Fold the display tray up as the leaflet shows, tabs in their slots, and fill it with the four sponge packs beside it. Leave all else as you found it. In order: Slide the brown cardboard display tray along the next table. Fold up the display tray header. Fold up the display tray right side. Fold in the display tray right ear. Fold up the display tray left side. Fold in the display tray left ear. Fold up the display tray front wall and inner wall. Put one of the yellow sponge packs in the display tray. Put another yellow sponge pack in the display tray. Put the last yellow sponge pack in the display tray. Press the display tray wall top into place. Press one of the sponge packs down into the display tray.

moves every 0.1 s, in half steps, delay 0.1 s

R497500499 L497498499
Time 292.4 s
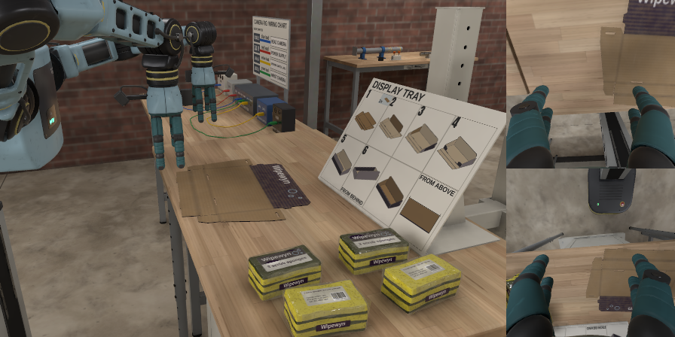C521 R456572460500600500475500597112t519434631i519566631m481566631r481434631e425502391 L462578567500600500525500403112t519566631i519434631m481434631r481566631e395533604

R497494499 L497494499
R497480499e501482502 L497480499e502482499
R497460499e501464502 L497462499e502464499
R497446499e501450502 L497446499e502450499
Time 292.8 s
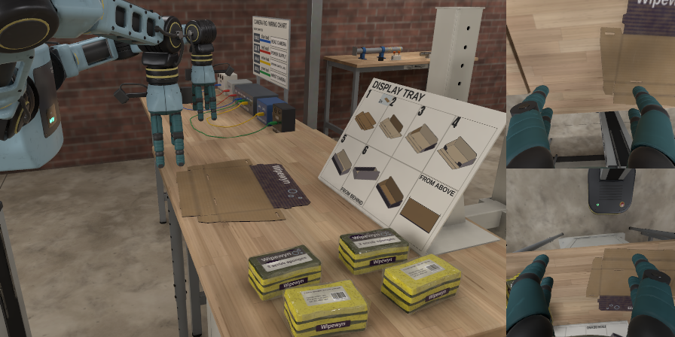C521 R456571460500600500475500597112t519434631i519566631m481566631r481434631e425501391 L462577567500600500525500403112t519566631i519434631m481434631r481566631e395532604

R497444499e501446502 L497442499e504448498
R497450499e504448503 L497450499e502450499
R499466498e504458503 L497466499e502460499
Re504478503
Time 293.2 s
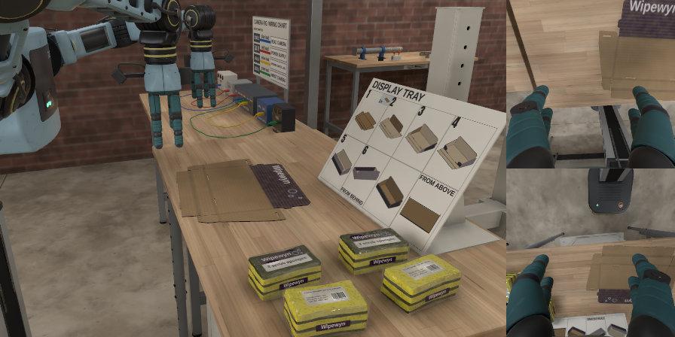C521 R456561460500600500475500597112t519434631i519566631m481566631r481434631e425493391 L462568567500600500525500403112t519566631i519434631m481434631r481566631e395524604

hold
R498498501
hold
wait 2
B498496503
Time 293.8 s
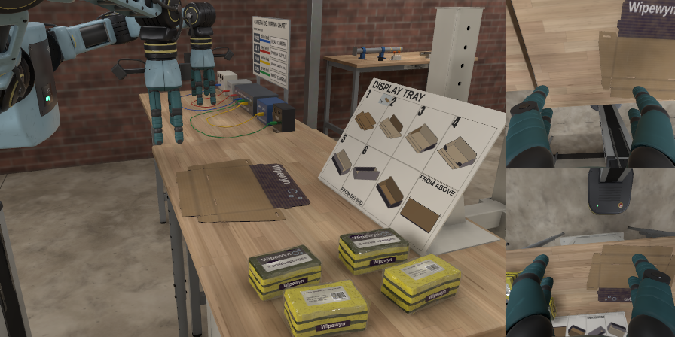C521 R456560460500600500475500597112t519434631i519566631m481566631r481434631e425490391 L462566567500600500525500403112t519566631i519434631m481434631r481566631e395521604

B492486512
L498498496 B484473521
B480466526
B482469524
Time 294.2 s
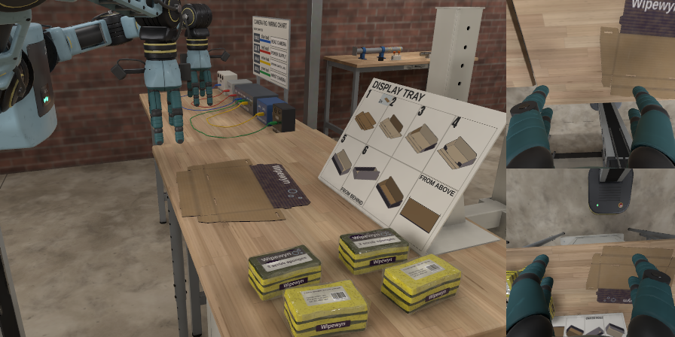C521 R456560458500600499472501596112t519434631i519566631m481566631r481434631e426490387 L458567566500600500528500404112t519566631i519434631m481434631r481566631e389521598

B489481515
hold
hold
hold
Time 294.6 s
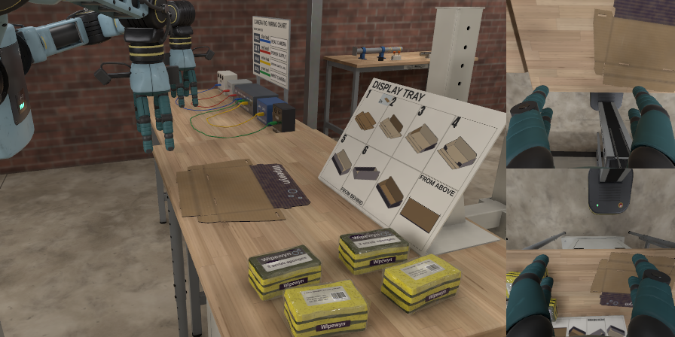C521 R453560449500600501468499595112t519434631i519566631m481566631r481434631e428490381 L450565556501600501533501405112t519566631i519434631m481434631r481566631e381521590

hold
hold
hold
hold
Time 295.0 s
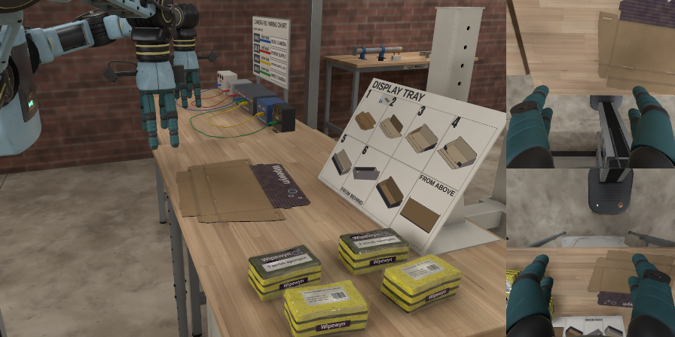C521 R454560452500600500467500595112t519434631i519566631m481566631r481434631e428490381 L451566560500600500533500406112t519566631i519434631m481434631r481566631e381521590

hold
hold
hold
hold
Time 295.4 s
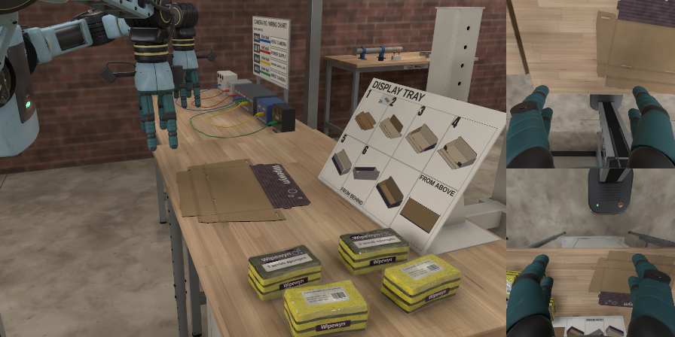C521 R454560452500600500468500595112t519434631i519566631m481566631r481434631e428490381 L451566559500600500533500406112t519566631i519434631m481434631r481566631e382521590

hold
Rt500506500i500494500m500494500r500506500 L525514478501502497500
Rt500512500i500488500m500488500r500512500 L554532460502504495500
Rt500512500 L573544445502506495500
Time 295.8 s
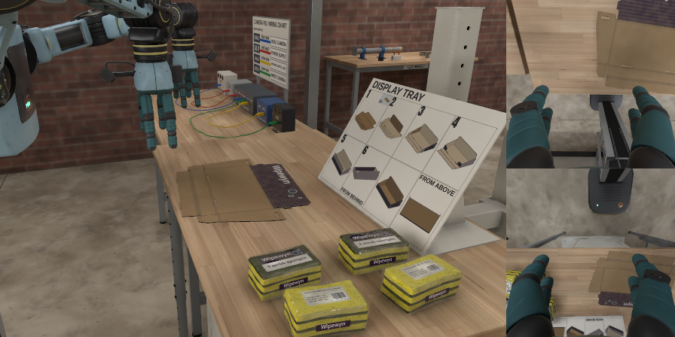C521 R453559451500600500468500595112t519435631i519565631m481565631r481435631e428490381 L452566558501600501533500405112t519566631i519434631m481434631r481566631e382521590

Rt500511500i500489500m500489500r500511500 L579546440502508495500
Rt500511500i500489500m500489500r500511500 L578546438501508493500
Rt500510500i500489500m500489500r500511500 L576546439502508490500
Rt500506500i500490500m500490500r500510500 L575546440502506490500
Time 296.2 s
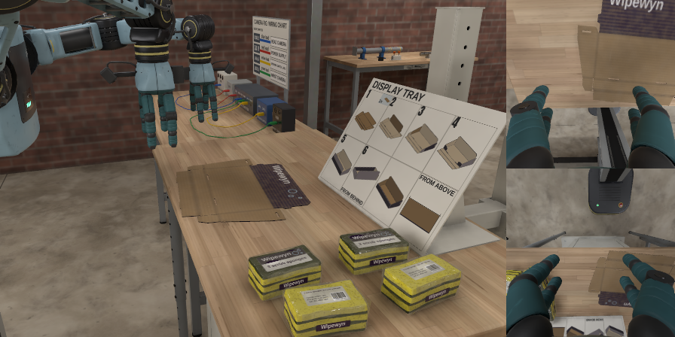C521 R454560451500600500468500595084t519451631i519551632m481551632r481449632e428490381 L466574549503600501529500404112t519566631i519434631m481434631r481566631e395523581

Ri500498500m500498500r500502500 L577546441502506490500
Rt500507500i500490500m500490500r500510500 L579546440502506490500
Rt500518498i500476497m500476497r500524497 L576544442502508490500
Rt500504499i500493499m500493499r500507499 L555534455
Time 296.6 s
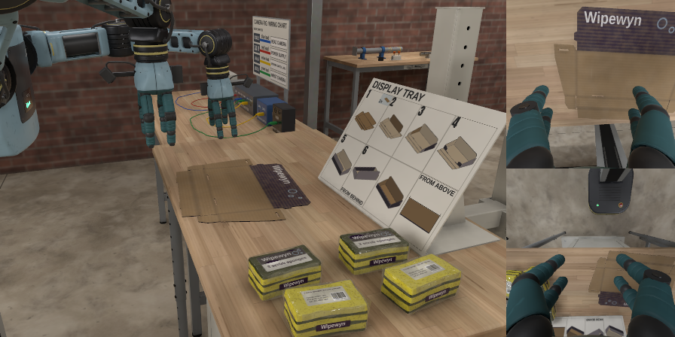C521 R454560451500600500468500595068t519458631i519543632m481543632r481457632e428490381 L479583539507600502525500403112t519566631i519434631m481434631r481566631e406527570

Rt500493500i500507500m500507500r500493500 L533520473
L514508488
Ri500510500m500510500r500490500
L498500501501500497500
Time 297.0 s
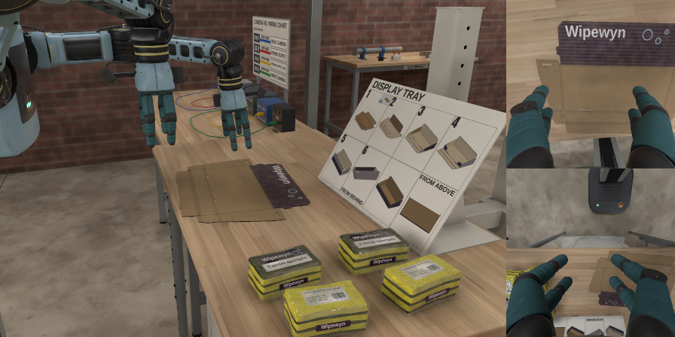C521 R454560451500600500468500595063t519459631i519538631m481538631r481462631e428490381 L487587533509600502522500403112t519566631i519434631m481434631r481566631e411530561

hold
hold
hold
hold
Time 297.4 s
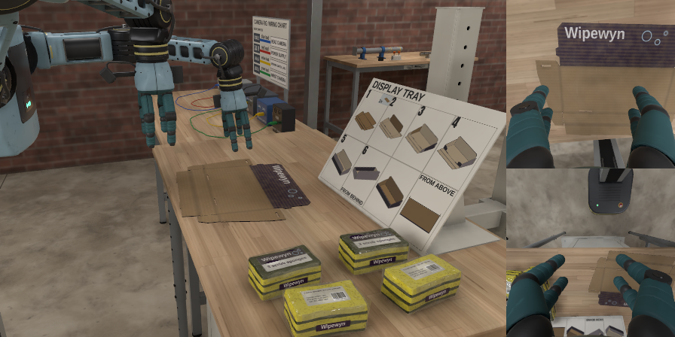C521 R454560451500600500468500595070t519457631i519543631m481543631r481457631e428490381 L488587533510599503522500403112t519566631i519434631m481434631r481566631e411530561

R496498500
R494498501 L494496501
hold
hold
hold
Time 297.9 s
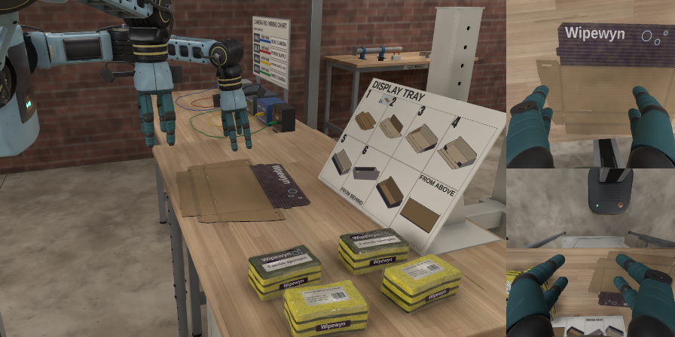C521 R453560451500600500468500595070t519457631i519543631m481543631r481457631e428490380 L487587533510599503522500403112t519566631i519434631m481434631r481566631e411529561

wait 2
R504500498501506497500
R515504494506514494500
R528508489510524490500
R543512482515534485500e484510474
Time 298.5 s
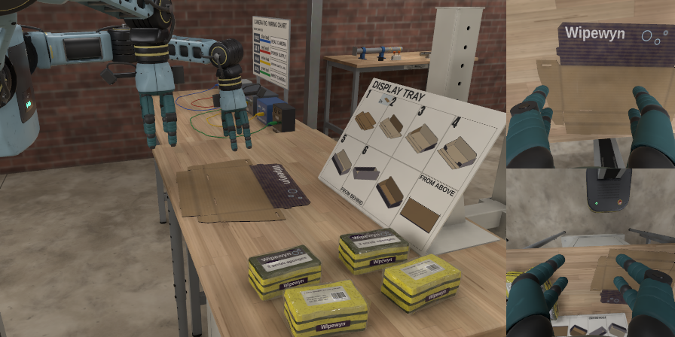C521 R455560451502600502472498596070t519457631i519543631m481543631r481457631e428490380 L487587533510599502522500403112t519566631i519434631m481434631r481566631e411529561

R553516476522544482500e478514467
R562518472527554479500e471520459
R568522471535562477500e470530452
R571524471542566478500e468540449
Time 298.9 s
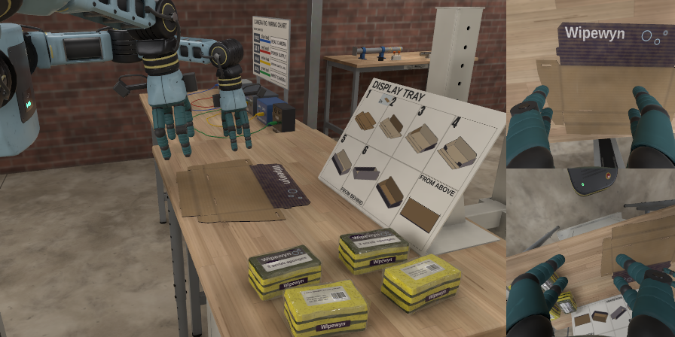C521 R466563447514598513498487599070t519457631i519543631m481543631r481457631e424493374 L487587533510599502522500403112t519566631i519434631m481434631r481566631e411529561

R567526476551568480500e468552444
R561528486561568483500e468562444
R558522503574562481500e469576446
R563498530585548473500e475588452
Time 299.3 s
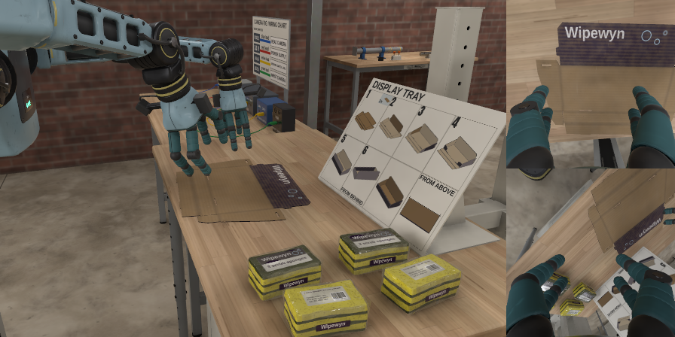C521 R478568444534588534534455583070t519457631i519543631m481543631r481457631e419502364 L487587533510599503522500403112t519566631i519434631m481434631r481566631e411529561

R565460554588524458500e485596463
R554424576586498445500e495596473
R525398591582476436500e500598479
R488384597574456431500
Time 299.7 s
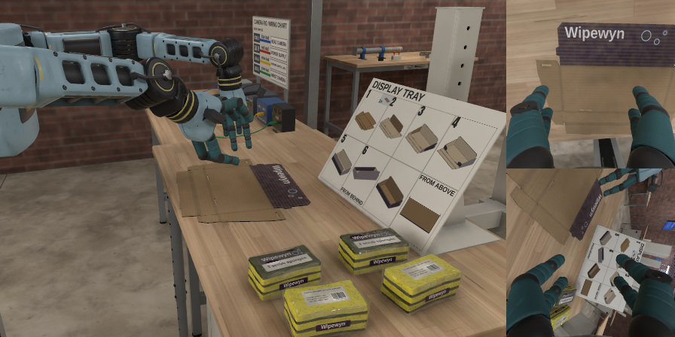C521 R490560453557550565526414544070t519457631i519543631m481543631r481457631e415517357 L487587532510599503522500403112t519566631i519434631m481434631r481566631e411529561

R450378601564440425500
R416386601550426419500
R385410599535416416500
R356450599516406415500
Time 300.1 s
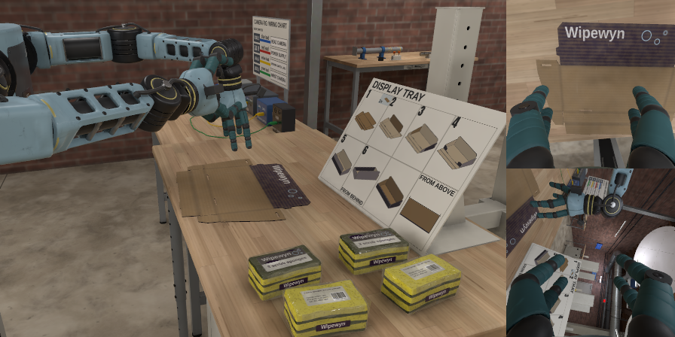C521 R482538471539498592474404509070t519457631i519543631m481543631r481457631e417533356 L487587533510599503522500403112t519566631i519434631m481434631r481566631e411529561

R335498594496402416500e571554553
R330546581478400416500
R339588560460402417500
R365624535444408419500e579502572
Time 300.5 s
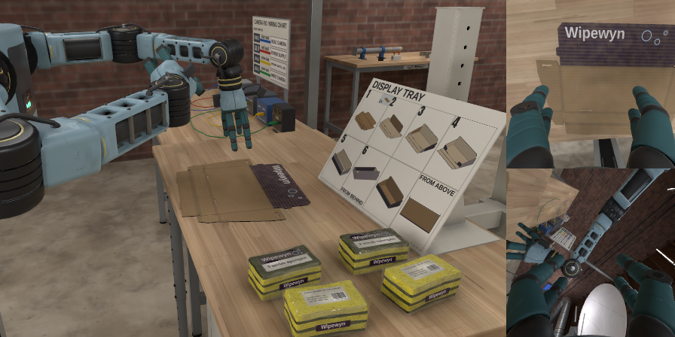C521 R458536485487492599437424486070t519457631i519543631m481543631r481457631e428543364 L487587533510599503522500403112t519566631i519434631m481434631r481566631e411529561

R404646510430418419500e577480572
R449654484421430420500e571470573
R493646465417442420500e564462575
R532628449415454421500e555452566
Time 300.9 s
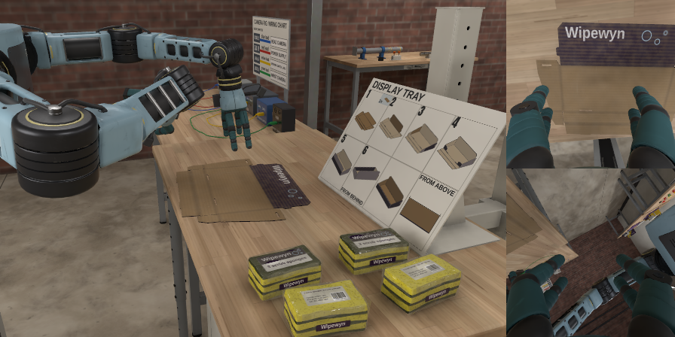C521 R438565488448548570416455469070t519457631i519543631m481543631r481457631e440542375 L487587533510599503522500403112t519566631i519434631m481434631r481566631e411529561

R559602441419466423500e547446563
R578574438425478427500e537448557
R586546441435486433500e529452550
R583526447446492440500e522454545
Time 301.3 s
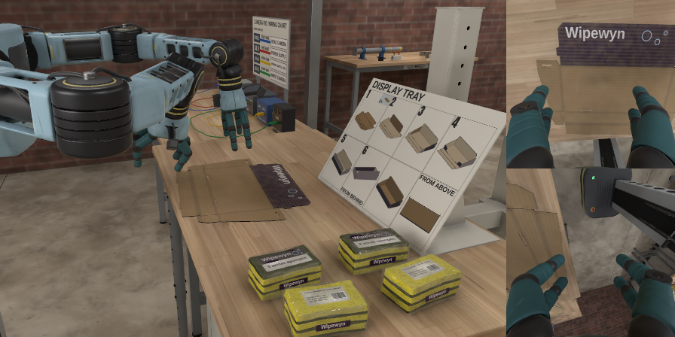C521 R448583477469591529408479467070t519457631i519543631m481543631r481457631e448534385 L487587533510599503522500403112t519566631i519434631m481434631r481566631e411529561

R572510457455496449500e516460535
R557500467466498461500e511468526
R538496478477500474500
R519496488
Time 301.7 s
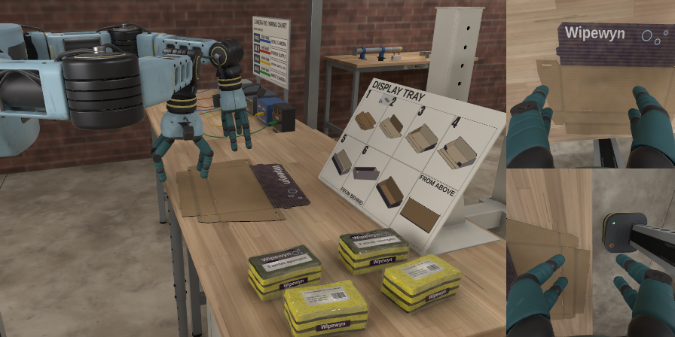C521 R462586469495600504405497468070t519457631i519543631m481543631r481457631e451528391 L487587533510599503522500403112t519566631i519434631m481434631r481566631e411529561

R504496495494500494500
R499498498
hold
hold
L495540498499500503500
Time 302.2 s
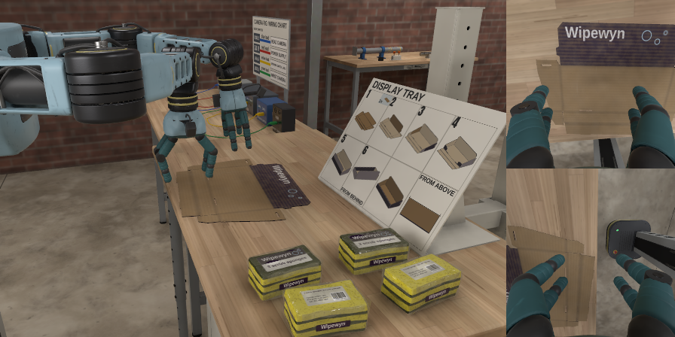C521 R464585467500600500405500468070t519457631i519543631m481543631r481457631e451526392 L487587533510599503522500403112t519566631i519434631m481434631r481566631e411529561

L491580496498500508500
L490602494498500510500
L492594493498500508500
L493576495498500505500
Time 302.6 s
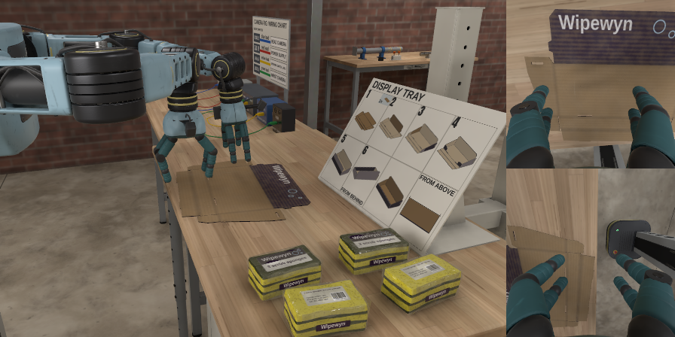C521 R463585468500600500405500468070t519457631i519543631m481543631r481457631e451526392 L487598532506600502522500403112t519566631i519434631m481434631r481566631e412534559

L494560497
L495546498
L496534500
L496520500
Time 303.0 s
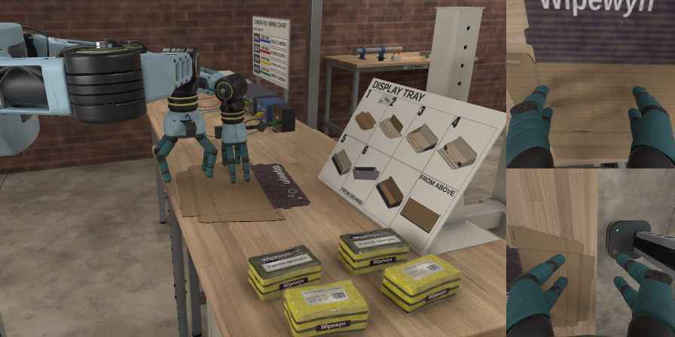C521 R464585467500600500405500468070t519457631i519543631m481543631r481457631e451526392 L486609531503600501522500403112t519566631i519434631m481434631r481566631e413540556

hold
L496504502
hold
hold
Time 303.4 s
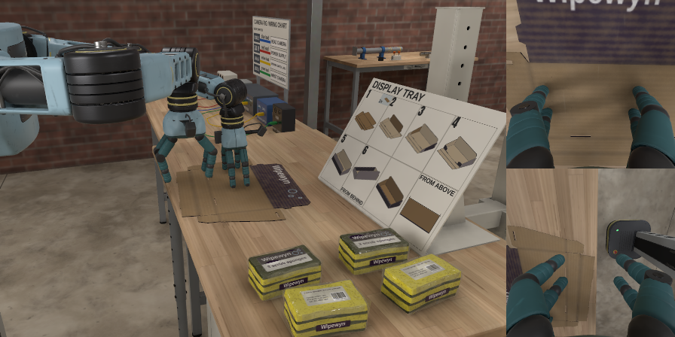C521 R463585467500600500405500468070t519457631i519543631m481543631r481457631e451526392 L486612531504600501522500403112t519566631i519434631m481434631r481566631e413541555

L480504497
L463506490498498501500
L437506484499496503500
R496498502 L416506479500494504500
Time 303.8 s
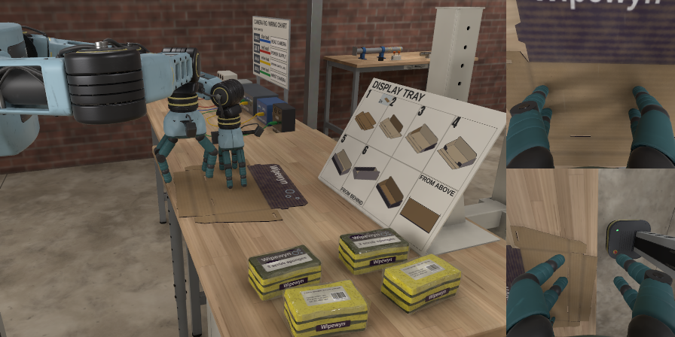C521 R464585467499600500405499468070t519457631i519543631m481543631r481457631e451526392 L483612530504600501523500403112t519566631i519434631m481433631r481567631e412541558

L403506475498494505500m500502501r500499501
L399506472498494505500
L399506472498492505500m500502501r500498501
L401506471498492505500
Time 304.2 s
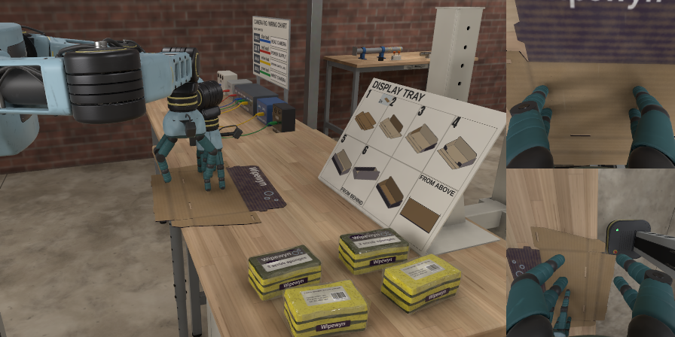C521 R463585468500600500405500468070t519457631i519543631m481543631r481457631e451526392 L467612526502600501526500404112t519566631i519434631m481433631r481567631e406540568

L410506475
L426506480499496503500m500503501e483496523
L451506488
L474506493499498503500i500501500r500498500
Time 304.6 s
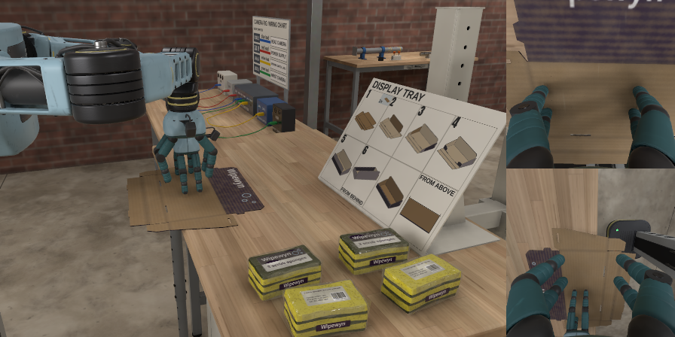C521 R463585468499600500405500468070t519457631i519543631m481543631r481457631e451526392 L454612522502600500530500405112t519566631i519433631m481433631r481567631e401539574

hold
hold
Li500501501
R496502505 L496502500t500493500i500508501m500508501r500492501
R490516519 L496488500501498502500t500488500i500513500m500513500r500486500
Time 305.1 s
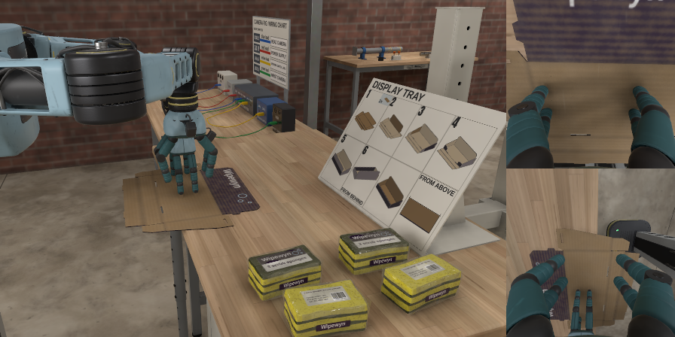C521 R464585468500600500405500468070t519457631i519543631m481543631r481457631e451526392 L452612521501600500530500405112t519566631i519433631m481433631r481566630e401539575

R484534538 L498470501501492502500t500487500i500513500m500513500
R480546551499502498500 L510456506501478502500t500494501i500510502m500510502r500489502
R475550556 L519450510502460504500t500481501i500529501m500529501r500471501
R474552557 L529452512503444505500t500499500i500501500m500501500r500498500
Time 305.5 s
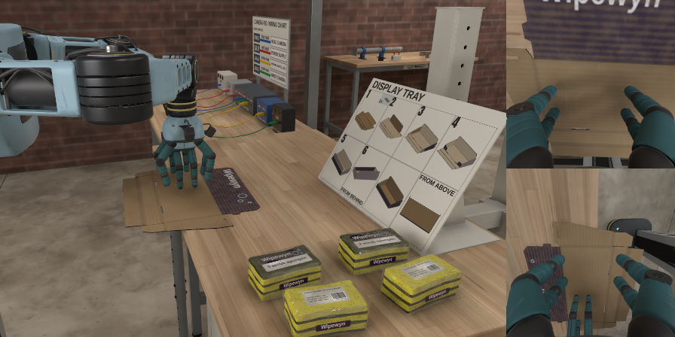C521 R462590473500600499405499468070t519457631i519543631m481543631r481457631e453528397 L452608521500600501535501406092t519554631i519446631m481446631r481553631e401537575

R475552556502502499500 L533456512504432507500t500492500i500511500m500511500r500489500
R476550553 L536460513505428509500t500508499i500488498m500488498r500513498
R480546551 L536462513505428509500
R481540542 L537462514505428509500
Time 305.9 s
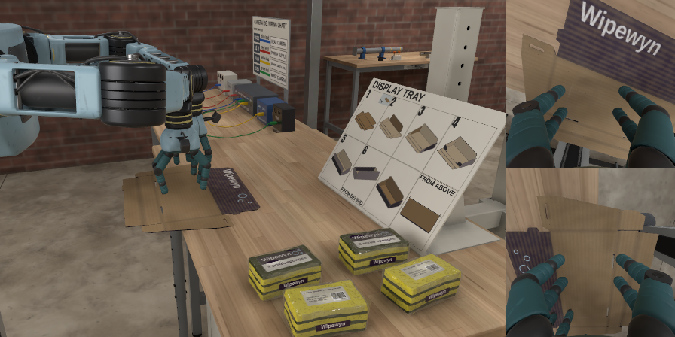C521 R458599483500600499405500470070t519457631i519543631m481543631r481457631e456532407 L458601524495600501567504426075t519547632i519456633m481456633r481543632e404534573

R484536533 L536462513504428507500
R489532522502502499500 L536462513504428507500
R491528514 L536462513506430508500
R495526507 L537462514506430508500
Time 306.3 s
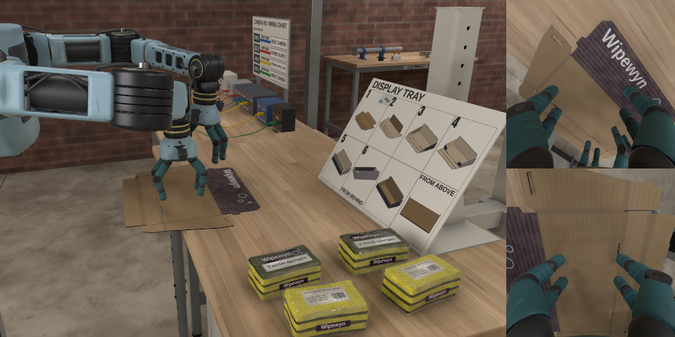C521 R455606489500600499405500470070t519457631i519543631m481543631r481457631e456536414 L465594526489599500592510461089t519553631i519447631m481447631r481552631e407532568

R496522502 L536462513506428506500
R497522499e500502504 L534462514504428507500
R497520499e500502504 L533464514504432507500
L526472511503448505500
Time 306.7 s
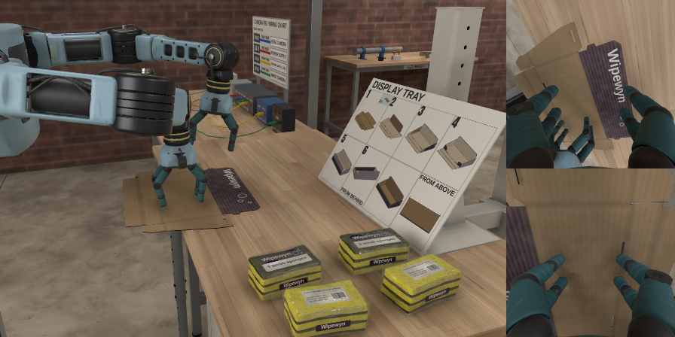C521 R455611490500600500404500470070t519457631i519543631m481543631r481457631e456538416 L472588528485599497599515504089t519553631i519447631m481447631r481553631e410530562

L514482506504468503500
L505492502
L501496502502494499500
hold
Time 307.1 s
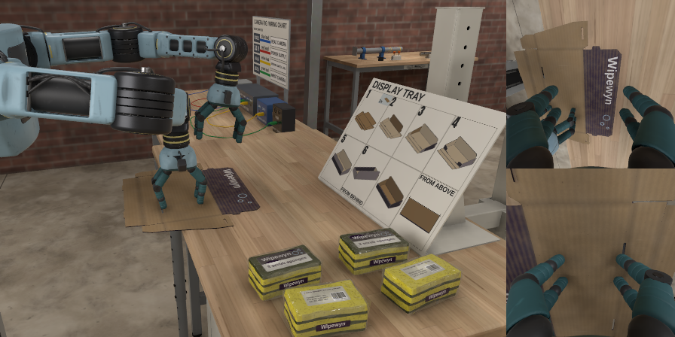C521 R455612490500600500404500471070t519457631i519543631m481543631r481457631e456538416 L475584530483598495594518528089t519553631i519447631m481447631r481553631e412529558

Rt500501500 L498500501500500500500
Rm500501501
hold
R497506499501500497500 L497500499
R496504497504500486500 L497504499
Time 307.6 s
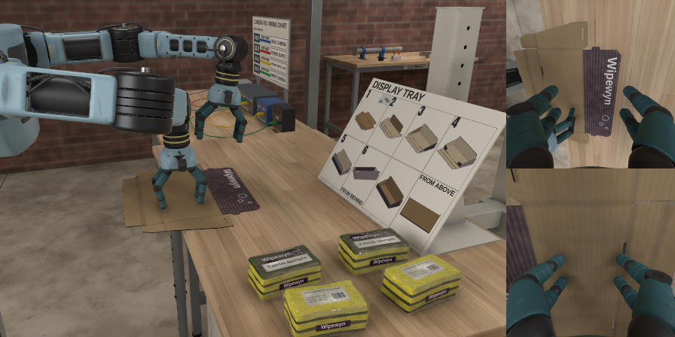C521 R455612490500600500404500470070t519457631i519543631m481543631r481457631e456538416 L475584530483598495594518529089t519553631i519447631m481447631r481553631e412529558

R494504497507500474500 L497510499498500501500
R491504496510500463500 L496520500499500503500
R489506497512500455500 L497530499498500505500
R489506497513500452500 L496540497498500505500
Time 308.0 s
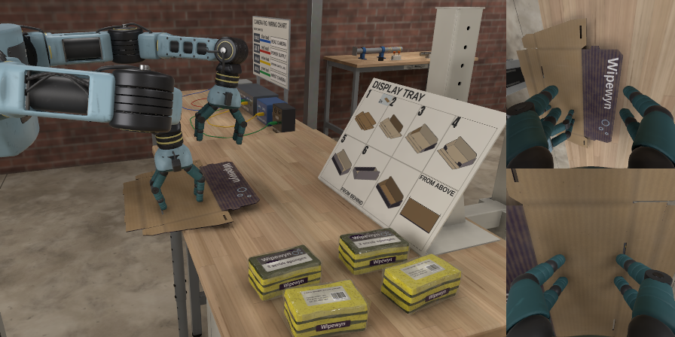C521 R455611490512599504405513471069t519457631i519543631m481544631r481457631e456536415 L475586530482598495594518529089t519553631i519447631m481447631r481553631e413530558

R491508496512500455500 L496546497498500505500
R492508498511500460500 L497548499498500505500
R495508498509500470500 L496544500498500505500
R497510499506500481500r500501501 L483528493498500505500
